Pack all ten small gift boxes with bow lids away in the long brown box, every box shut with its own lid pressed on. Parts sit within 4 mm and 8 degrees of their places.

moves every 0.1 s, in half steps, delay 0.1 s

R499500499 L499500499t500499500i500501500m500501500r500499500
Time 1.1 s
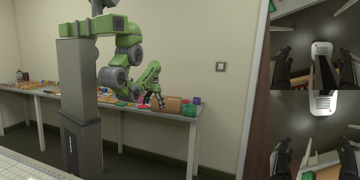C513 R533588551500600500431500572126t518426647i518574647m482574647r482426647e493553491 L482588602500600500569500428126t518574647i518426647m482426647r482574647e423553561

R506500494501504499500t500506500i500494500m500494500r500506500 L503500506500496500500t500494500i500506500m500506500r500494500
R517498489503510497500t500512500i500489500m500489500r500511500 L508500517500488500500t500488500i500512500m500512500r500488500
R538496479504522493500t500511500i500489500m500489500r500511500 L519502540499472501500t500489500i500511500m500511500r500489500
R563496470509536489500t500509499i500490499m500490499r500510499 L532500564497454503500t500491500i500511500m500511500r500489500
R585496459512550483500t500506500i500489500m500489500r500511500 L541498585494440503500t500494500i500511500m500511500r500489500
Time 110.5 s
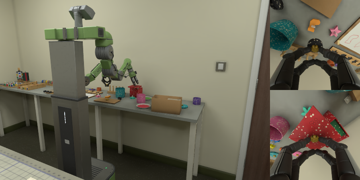C513 R508591749538592508479501598021t518481646i518518646m482507642r482494642e461555673 L426590758501593537400500501018t518517646i518482646m482495642r482505641e380570686

R504508564503500492500t500515494i500480492m500491496r500509496
R504504549503500492500t500518493i500476490m500488494r500512494
R500502529t500520491i500473487m500485492r500515492
R499504512504500498500t500522489i500469484m500482489r500518489
R501508502t500520491i500471486m500484491r500516491
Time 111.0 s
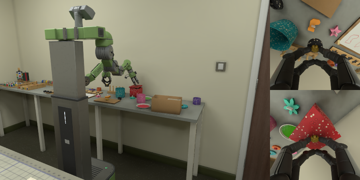C513 R509593764544590508480501598020t518482645i518518646m482506642r482495641e461545684 L426590758501593537400500501018t518517646i518482646m482495642r482505641e380570686

R508510498t500513494i500479491m500492496r500507496
R513510500t500509496i500485494m500498499r500502499
R512510501500500504500
R506512499498500510500
R501508497i500486495
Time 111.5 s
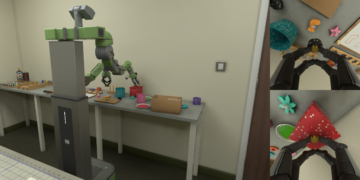C513 R511596764543590509480500598021t518481645i518518646m482506642r482494642e463544684 L426590758501593537400500502018t518517646i518482646m482495642r482505641e380570686

R497512495
R496518495
R496522495
R496524495t500514495i500483493m500493497r500507497
Rt500517494i500479491m500489495r500510495
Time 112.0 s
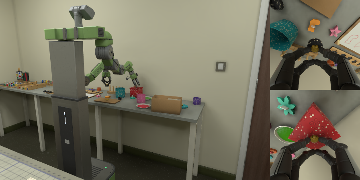C513 R511598764540591509480499598021t518481645i518517645m482507642r482494642e464544685 L426590757501593537400500502018t518517646i518482646m482495642r482505641e380570686

Rt500519492i500475489m500486493r500513493
Rt501522491i500472487m500484491r500516491
R497520495t501525488i500468483m500479487r500521487
R497508495t501524489i500467482
R497492495498500501500t501526488i500465481m500478487r500522487
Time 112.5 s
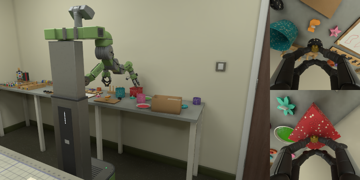C513 R511599764540591509480499598020t518481645i518517645m482505641r482495641e464543685 L426590757501593537400500502018t518517646i518482646m482495642r482505641e380570686

R499458489t500525489
R506420480t500523491i500468484m500482490r500519490
R515392457502498499500t500523490i500466482m500480489r500520489
R523386432500496500500t500525488i500464480m500478487r500522487
R532394414500496500500
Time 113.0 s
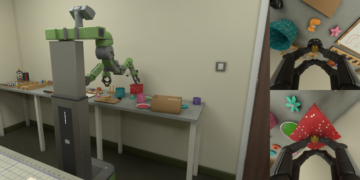C513 R513586761539591509479500598019t519482646i518517646m482505641r482495641e464544682 L426590758501593537400500501018t518517646i518482646m482495642r482505641e380570686

R540406403
R546424392497496499500
R548438384497496499500
R548462377498496501500
R550478374498496501500
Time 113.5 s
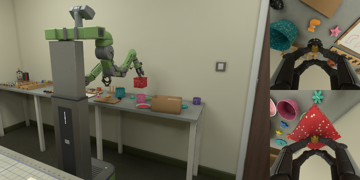C513 R523564735539591511475499597019t519482646i518517646m482505641r482495641e469548669 L426590758501593537400500502018t518517646i518482646m482495642r482505641e380570686

R550492372498494501500
R550494374497494499500
R550496374497496499500
R550496374497496499500
R550498374498496501500e507500430 Le501502502
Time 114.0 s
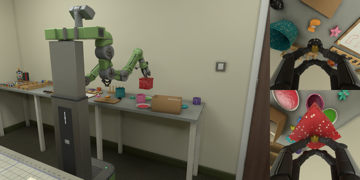C513 R536562703539591513470499595019t519482646i518517646m482505641r482495641e473553650 L427590758501593537400500502018t518517646i518482646m482495642r482505641e380570686

R550496372498496501500e503494432 Le501504502
R550496372498494501500i501464480e507498441
R549496375499494498500i501464480e513504447
R549496376499496498500i501464480e515502453
R546496378497496499500i502464480e520498453
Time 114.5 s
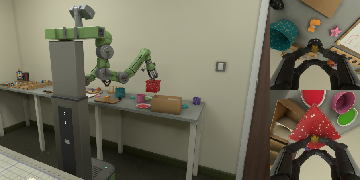C513 R550562670538591515465499594019t519482646i518517646m482505641r482495641e475554632 L427590758501593537400500501018t518517646i518482646m482495642r482505641e380571686

R540498390498496501500i502464480e518492458 Le501502502
R534498408500496500500i502464480
R523496436i502464480
R512496461i502464480
R503496483i502464480
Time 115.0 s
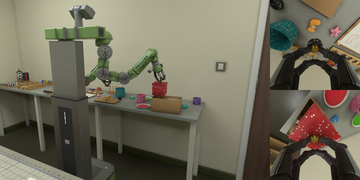C513 R561562645537591517461499592019t519482646i518517646m482505641r482495641e479554622 L427590758501593537400500502018t518517646i518482646m482495642r482505641e380571687

Ri502464480
Ri502464480
Ri502464480
Ri502464480
Ri502464480
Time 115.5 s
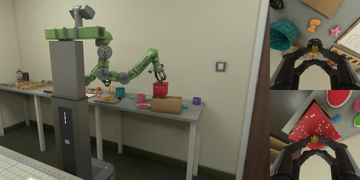C513 R561562643537591516461500592019t519482646i518517646m482505641r482495641e479553622 L427590758501593537400500501018t518517646i518482646m482495642r482505641e380571687

Ri502464480
Ri502464480
Ri503464480
Ri503464480
Ri503464480
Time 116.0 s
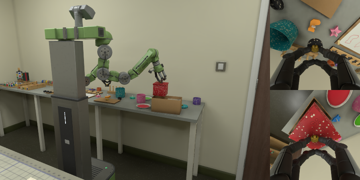C513 R561562643537591516461500592019t519482646i518517646m482505641r482495641e479553622 L427590758501593537400500502018t518517646i518482646m482495642r482505641e380571687

Ri503464480
R496498497500498500500i503464480
R496504500497496499500i503464480
R494508501497496499500i503464480
R494510501i503464480
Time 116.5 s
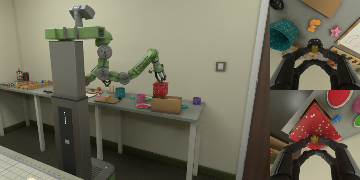C513 R561563642537591516460500592019t519482646i518517646m482505641r482495641e479554621 L427590758501593537400500501018t518517646i518482646m482495642r482505641e380571687

R496514500500498500500t499525488i503464480
R497518499i503464480
R496526497i503464480
R496534497i503464480
R497546499t500521490i504468483m500482490r500518490
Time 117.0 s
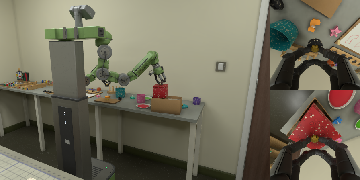C513 R561568643537591516459501591019t518482646i518517646m482505641r482495641e477557621 L427590758501593537400500501018t518517646i518482646m482495642r482505641e380571687

R497552499t500523489i503465481m500480488r500520488
R496558500t500522490i503468483m500482490r500518490
R496560500t500524489i503465481m500480488r500520488
R496560500t500525488i503464480m500478487r500522487
R496556497i503464480
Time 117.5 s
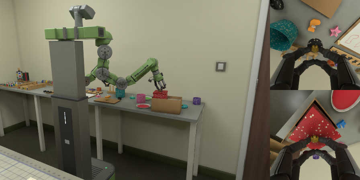C513 R561583643537592516459501591019t518482646i518517646m482505642r482495641e473565621 L427590758501593537400500502018t518517646i518482646m482495642r482505641e380571687

R496550497i503464480
R499542498i503464480
R497530499i503464480
R497520499i503464480
R496512497i503464480
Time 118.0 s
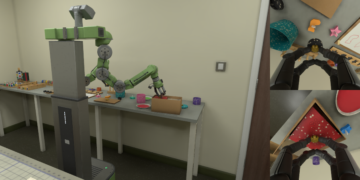C513 R561596643537592516459501591019t517482646i518517646m482505642r482495641e469571620 L427590758501593537400500501018t518517646i518482646m482495642r482505641e380571687

Ri503464480
Ri503464480
Rt501518492i503472487m500486493r500514493
Rt501512496i503481493m500494498r500506498
Rt500506498i502490497m500497499r500503499 L502498495
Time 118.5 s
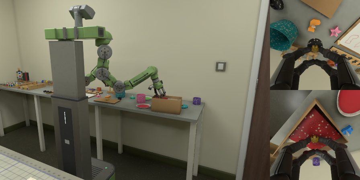C513 R561598642537591516459501591019t518482646i518517646m482505642r482495642e468571620 L427590758501593537400500501018t518517646i518482646m482495642r482505641e380571687

R497496499t499500500i500499500m500499500r500501500 L509498487
R497496499t499500499i500500499m500500499r500500499 L525498473
Rt500499499i500501499m500501499r500499499 L542500458
R498496501t500499499i500502499m500501499r500499499 L561504442
Rt500498500i500503500m500502500r500498500 L575510429499500498500
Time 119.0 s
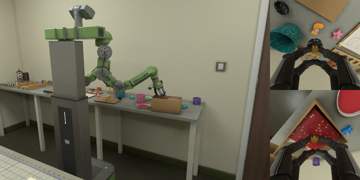C513 R561598642537592516459501591024t517479646i518519646m482507642r482493642e468571620 L432590753501593537400500501018t518517646i518482646m482495642r482505641e382571685

R497494499t500494501i500506501m500512503r500488503 L578526423
R497494499t501494501i500504501m500514504r500486504 L576548423
R497486499t501497500m500513503r500487503 L568564434497502499500
R497478499t501501500i500501500m500508502r500492502 L553572448
R498464501i500501500m500505501r500495501 L534562464
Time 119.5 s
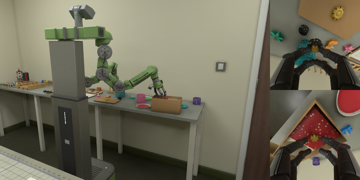C513 R561596643537591516459501591035t518473646i518524646m482520646r482480645e469571620 L452599734500593537400500502018t518517646i518482646m482495642r482505641e389572678

R499450503 L516544479
R505452515500502500500 L506520490
R514468533500504500500 L499508498
R529486555499506503500
R542498578499508503500
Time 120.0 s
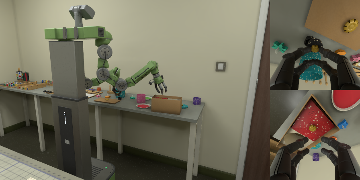C513 R563587646537592515460501592034t519475646i518525646m482525646r482475646e474567622 L457609729501593536400500502018t518517646i518482646m482495642r482505641e390574676

R549514594499510503500
R554528603501510502500 L497498499
R548540597501510502500
R542548582502510499500
R529544561502506499500
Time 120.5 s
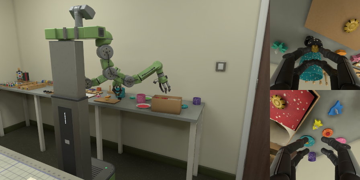C513 R576592669535593511468501595034t519475646i518525646m482525646r482475646e488561634 L458610729501593536400501502018t518517646i518482646m482495642r482505641e389574676

R517530541502504499500
R509514518
R501506506 L497498499
R497500499 Lt500476488i499538478
hold
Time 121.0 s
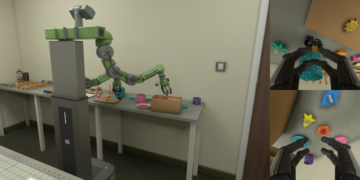C513 R581599679535593510471500596034t519475646i518525646m482525646r482475646e492559639 L457609729501593536400501502018t518517646i518482646m482495642r482505641e389574676

hold
L504502500504500500500
L513508500511500499500
L521510501514500498500
L522510500516500497500
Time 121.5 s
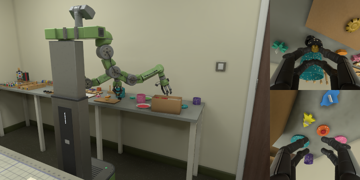C513 R581599679536593510471500596034t519475646i518525646m482525646r482475646e491559639 L459610729501592539400500502018t518517646i518482646m482495642r482505641e390575675

L516510501513500498500
L506510499
L499512503502500499500
L496512511
L496512515493500499500
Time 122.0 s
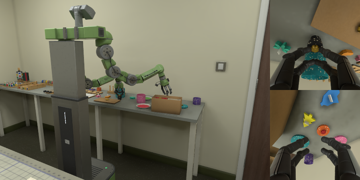C513 R581599679536593510471500596034t519475646i518525646m482525646r482475646e491559639 L463614730502588547400501502019t518517646i518482646m482495642r482505641e391575674

L498512514479500499500
L499510507478500500500
L496512502
L496516497
L496522495
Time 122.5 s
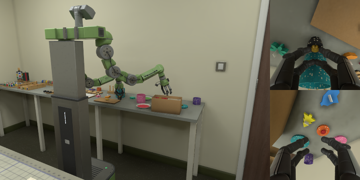C513 R581600679536593510471500596034t519475646i518525646m482525646r482475646e491559639 L463617732502593536400501502019t518517646i518482646m482495642r482505641e393574678

L497520495
L496520497i499537479
L496518497i499537479
Lt501474487i500536480
hold
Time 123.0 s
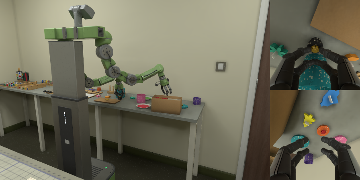C513 R581599679536593511471500596034t519475646i518525646m482525646r482475646e492559639 L463618732502593537400502502019t517517645i518483645m482495642r482505641e393574678

R504502505500502500500 L496510495
R511504508500504500500 L496500495
R515506513500506500500 L496474497
R517506512501506497500 L496442497503500501500
R511504508501504497500 L496412497505500502500
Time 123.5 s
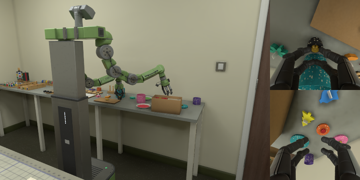C513 R584601681536593509474500597034t519475646i518525646m482525646r482475646e493558640 L463617732502593536400501502019t518517645i518482646m482495642r482505641e393574678

L496400497
L497398499
L497406499
L497428499
L498452501
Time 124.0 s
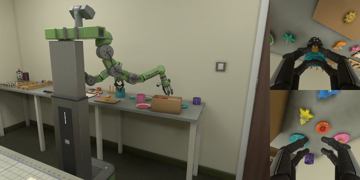C513 R585601682537593509476500597034t519475646i518525646m482525646r482475646e494557641 L463591732501592538400501502019t518517645i518482646m482495642r482505641e399566680

L498474501
L497488499
hold
hold
R498500501
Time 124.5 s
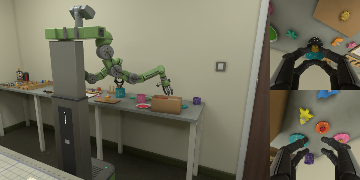C513 R585601682537593509476500597034t519475646i518525646m482525646r482475646e494557641 L463586732501593538400500502019t518517645i518482646m482495642r482505641e400564680

R502512514
R505532529
R506558541
R508578545
R504568531500502500500 Lt500474488i501537480
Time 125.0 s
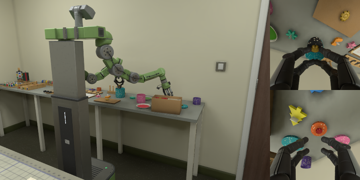C513 R587611688536593509476500597034t519475646i518525646m482525646r482475646e496556644 L463586732501593538400500502019t518517645i518482646m482495642r482505641e400564680

R499546512
R496526502502500499500 Li501537480
R496512497 Li501537479
R496502497 Lt500474487i501537479
Li501537479
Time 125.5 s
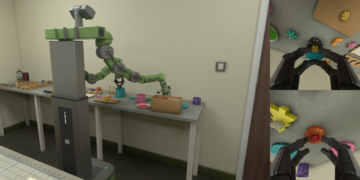C513 R588621691536593509476500597034t519475646i518525646m482525646r482475646e498555647 L463586732501593538400500502019t518517646i518482646m482495642r482505641e399564680

Li502537479
Li502537479
Li502537479
Rt500502500i500498500m500498500r500502500 L498498501i502537479
Rt500508500i500492500m500492500r500508500 L499498512i502537479
R497496499t500506500i500494500m500494500r500506500 L501498526498502501500i502537479
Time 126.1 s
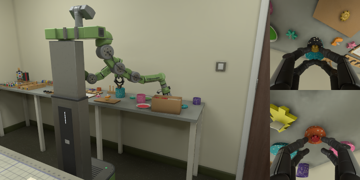C513 R588621691536593509476500597033t519475646i518525646m482525646r482475646e498555647 L463587732501593538400500502019t518517646i518482646m482495642r482505641e400564680

Rt500507498i500490497m500489497r500511497 L505496553497504499500i502537479
Rt500515493i500477490m500477490r500523490 L509498578499506498500i502537479
Rt500524488i500465482m500467482r500533482 L514496604499506498500i502537479
Rt500525488i500465481m500473485 L516496617499508498500i502537479
Rt500526488i500464481r500522488 L515494610499508498500i502537479
